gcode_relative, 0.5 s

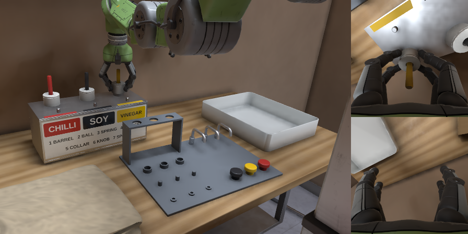R 718 -233 258, 0 0 -100, 39 92 0, 126, tips 18 -74 147, 18 74 147, -18 74 147, -18 -74 147. L 676 98 179, 14 -8 -99, 45 89 -1, 33, tips 19 25 146, 18 -24 146, -18 -24 146, -18 25 146. Base. Camera -247 536 501, 74 -55 -39, -57 -82 6

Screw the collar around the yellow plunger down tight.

T1 G91 G1 X1.5 Y-0.8 Z-0.8
T2 G91 G1 X1.6 Y-1.8 Z-1.1 A3.5 B6.6 C0.2 S46.6
T2 M100 (thumb) -0.2 5.8 1.0
T2 M100 (index) 0.0 -5.3 1.1
T2 M100 (middle) 0.0 -5.1 1.1
T2 M100 (ring) 0.0 4.0 1.1
